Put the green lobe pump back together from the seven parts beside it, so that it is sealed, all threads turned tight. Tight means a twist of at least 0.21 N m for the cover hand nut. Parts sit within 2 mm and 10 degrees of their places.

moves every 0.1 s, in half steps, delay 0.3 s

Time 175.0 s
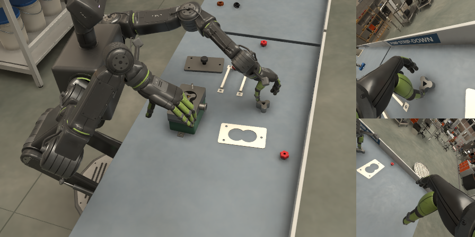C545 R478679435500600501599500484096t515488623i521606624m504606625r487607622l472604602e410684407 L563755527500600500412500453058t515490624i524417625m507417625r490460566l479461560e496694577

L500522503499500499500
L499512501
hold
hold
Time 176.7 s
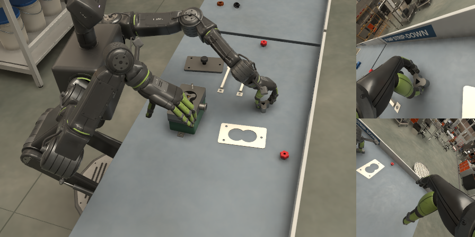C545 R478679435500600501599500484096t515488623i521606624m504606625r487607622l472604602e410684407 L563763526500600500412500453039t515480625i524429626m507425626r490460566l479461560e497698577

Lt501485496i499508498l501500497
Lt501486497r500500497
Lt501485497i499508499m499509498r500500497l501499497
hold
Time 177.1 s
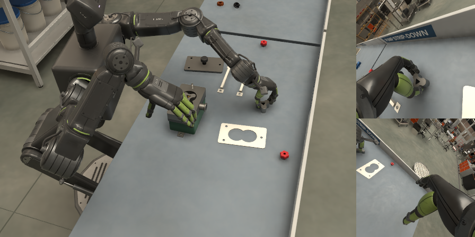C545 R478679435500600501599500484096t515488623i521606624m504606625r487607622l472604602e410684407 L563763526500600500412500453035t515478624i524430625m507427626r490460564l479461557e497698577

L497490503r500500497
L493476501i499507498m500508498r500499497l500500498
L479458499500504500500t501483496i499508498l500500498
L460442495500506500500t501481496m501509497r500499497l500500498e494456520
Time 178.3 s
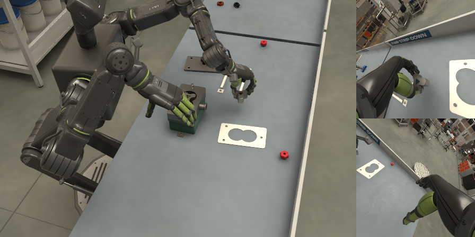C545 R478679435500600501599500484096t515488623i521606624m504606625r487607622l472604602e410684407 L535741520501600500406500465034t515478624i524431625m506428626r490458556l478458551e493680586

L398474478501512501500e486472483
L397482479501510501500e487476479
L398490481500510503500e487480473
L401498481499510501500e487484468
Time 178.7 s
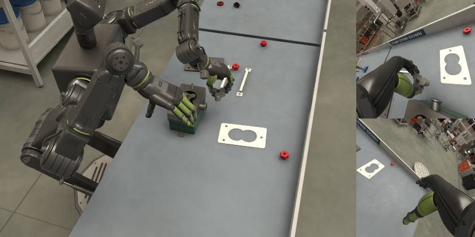C545 R478679435500600501599500484096t515488623i521606624m504606625r487607622l472604602e410684407 L513734516501600500404501473034t515478624i524431625m506428626r490458556l478458551e490673585

L415500483500510500500
L436500488
L462498493501504501500
Lt500479495r500499500
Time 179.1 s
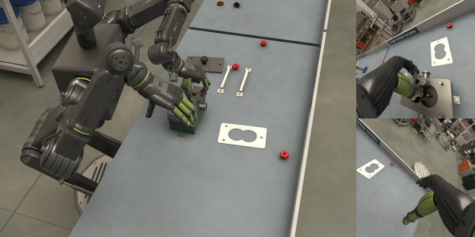C545 R478679435500600501599500484096t515488623i521606624m504606625r487607622l472604602e410684407 L492733511501600499402500481034t515478624i524431625m506428626r490458556l478458551e487669579

hold
L500498503499500501500
hold
L499498501500502500500
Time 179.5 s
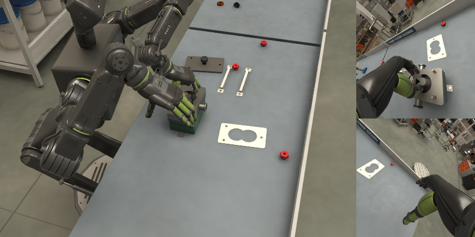C545 R478679435500600501599500484096t515488623i521606624m504606625r487607622l472604602e410683407 L487733510500600500402500482034t515478624i524431625m506428626r490457556l478458551e487668576

L500502500503506500500
L501506501504508499500
L500508503
L500510503500502500500
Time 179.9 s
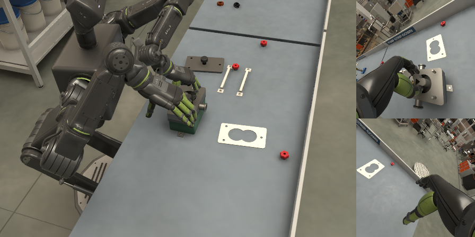C545 R478679435500600501599500484096t515488623i521606624m504606625r487607622l472604602e410684407 L487734510500600501401500485034t514478624i524431625m506428625r490457556l478458550e487669576

L499512501
L499512501
L497512503
L499510504
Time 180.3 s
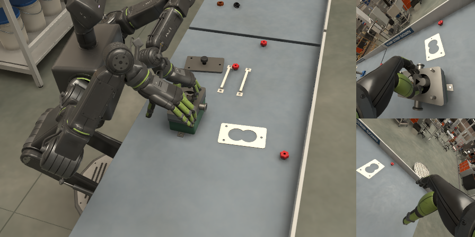C545 R478679435500600501599500484096t515488623i521606624m504606625r487607622l472604602e410684407 L488737510500600502401500487034t514478624i524431625m506428625r490457556l478458550e488670576

hold
L499498501
hold
hold
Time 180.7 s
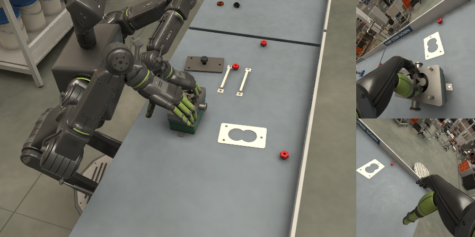C545 R478679435500600501599500484096t515488623i521606624m504606625r487607622l472604602e410684407 L488740510500600502401500487034t514478624i524431625m506428625r490457556l478458550e488672575

Lt500489498i499505499m500506499
Lt499500500i500501500m500501500
Lt500502500i500498500m500498500
Lt500504500i500496500m500496500
Li500495500m500495500
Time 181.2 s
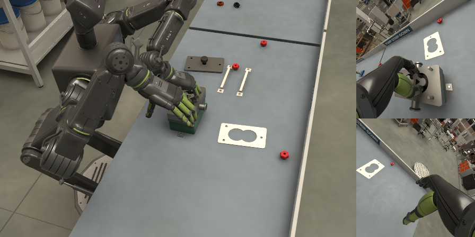C545 R478679435500600501599500484096t515488623i521606624m504606625r487607622l472604602e410684407 L488740510500600502401500487036t514479625i524431625m506427626r490457556l478458550e488672575

Li500495500m500498500r500500503l500501501
Lt501501500r500501504l501502505
Lt501500500m501501499r501504505l500502504
Lr500502505l501501506
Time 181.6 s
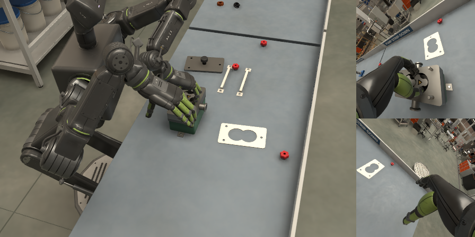C545 R478679435500600501599500484096t515488623i521606624m504606625r487607622l472604602e410684407 L488739510500600502401500487044t514483625i524426625m506423626r490457557l478459551e488672575

Lr500500504
Lr500499503l501500504
Lr500500502l500500502
L500492503r500500502
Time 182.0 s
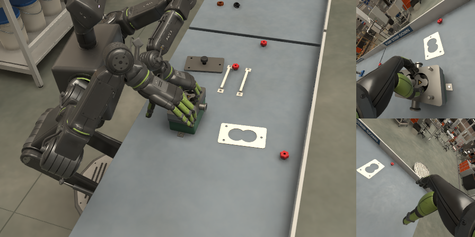C545 R478679435500600501599500484096t515488623i521606624m504606625r487607622l472604602e410684407 L488739510500600502401500487044t515483625i524424625m506424625r490460563l479461557e488672575

L499480501l500500501
L499464501r500500501
L497448503497500500500
L497446503
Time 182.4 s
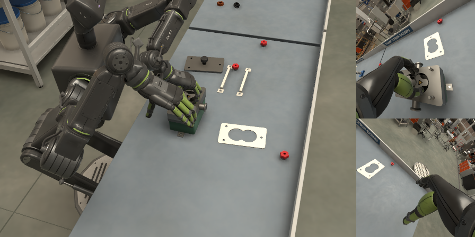C545 R478679435500600501599500484096t515488623i521606624m504606625r487607622l472604602e410684407 L488737510500600502401500487044t515483625i524424625m507424625r490459565l478461559e488671576

L499456504497500500500e489478511
L500472503e490484507
L499486501499500501500
hold
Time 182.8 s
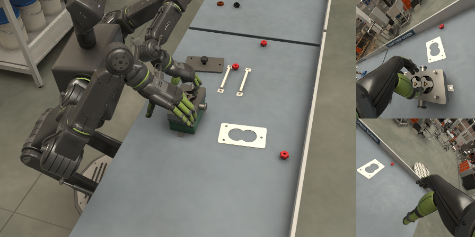C545 R478679435500600501599500484096t515488623i521606624m504606625r487607622l472604602e410683407 L488727510500600500401500487044t515483625i524424625m507424625r490459566l479461560e486666579

hold
hold
hold
Li500499500
Lt500503500i499495501m499504498
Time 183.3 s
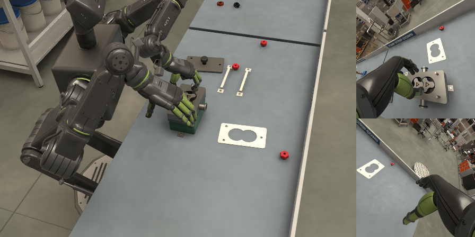C545 R478679435500600501599500484096t515488623i521606624m504606625r487607622l472604602e410684407 L488726510499600499401499487044t515483625i524424625m507424625r490459566l479461560e485665579

Lt500512501i497486502m498519488
Lt500522500i495477500m499527472
Lt500525499i494477498m501527458
Lt500518498i494484497m502514464
Lm501505482
Lm500502493
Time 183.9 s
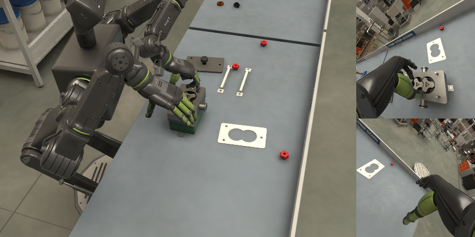C545 R478679435500600501599500484096t515488623i521606624m504606625r487607622l472604602e410684407 L488726510499600499401499487062t515503625i519401626m505452597r490459566l479461560e485666579

Lm500500496
hold
hold
L514506500500514500500t500492501i500504501
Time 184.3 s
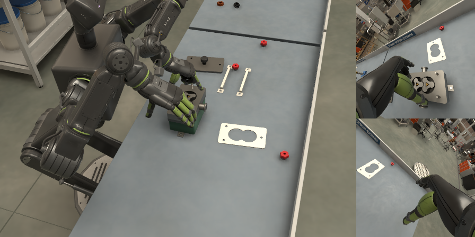C545 R478679435500600501599500484096t515488623i521606624m504606625r487607622l472604602e410684407 L488726510499600499401499487070t515512623i515396624m506457576r490459566l479461560e485666579

L531516497500530500500t500484500i500512501
L540522497500540500500t500485498i500512501
L544524496500546500500t500488493i500508499
L544526496500546500500t501488486i500509490
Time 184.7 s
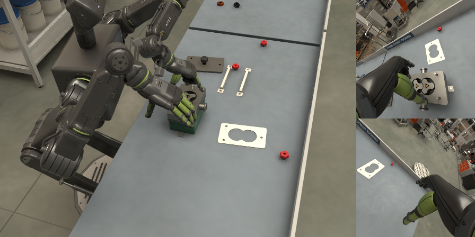C545 R478679435500600501599500484096t515488623i521606624m504606625r487607622l472604602e410684407 L491728509499600500400499498060t515504624i515402626m506456574r490459566l479461560e487668582

L544526496499546501500t501489485i500511484e517534542
L542524494499546501500t501488489i501511484
L544524496499546499500t500495495i501509490
L545526494499546499500t500496498i501508496
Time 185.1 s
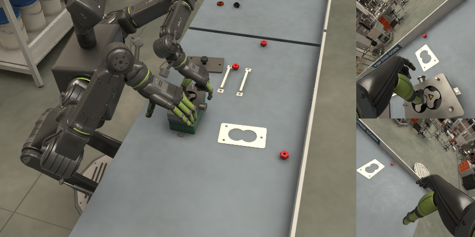C545 R478679435500600501599500484096t515488623i521606624m504606625r487607622l472604602e410684407 L501734508499600500405499532035t516487612i515418617m506456574r490459566l479461560e492676592

L544526496499546501500t501496499i501503499
L542528494499546501500t500498499i500501499
L542526494499548499500t501492499i501506498m500500498r500500498l500500498e507534518
L541526496499548499500t500501500i500502500m499500500r500501500l501500500
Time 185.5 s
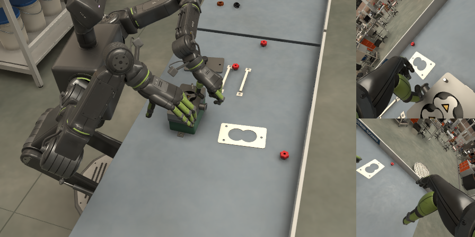C545 R478679435500600501599500484096t515488623i521606624m504606625r487607622l472604602e410684407 L511740506499600500422499563023t516480606i517428607m506456574r490459566l479461560e495685599

L541526496500546500500t500495499i501509498m500500498r500500498l500500499
L541528496500546500500t500502500i500499501m500500501r500500501l500500501
L542528494499548499500t500496499i500504499m500500499r500500499l500500499
L542528494499548499500t500502501i499496502m500500502r500500501l500500501
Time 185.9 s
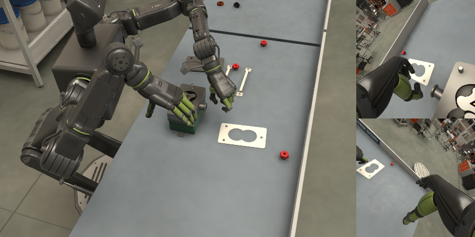C545 R478679435500600501599500484096t515488623i521606624m504606625r487607622l472604602e410684407 L521746505499600500449500586017t517476606i517431606m506457573r490460565l479461559e496693601

L540528494499546499500m500500501r500500501
L540530494500546500500
L537530494501548499500
L527530496500552497500
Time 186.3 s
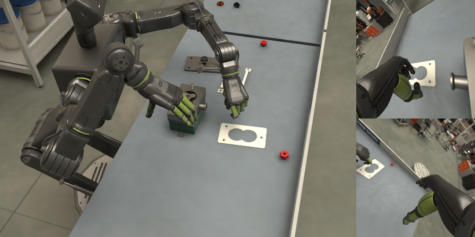C545 R478679435500600501599500484096t515488623i521606624m504606625r487607622l472604602e410684407 L530753503499600500481500598017t517475606i517431608m506457574r490460565l478461559e498705596

L518526498499550499500
L510514501499532499500
hold
hold
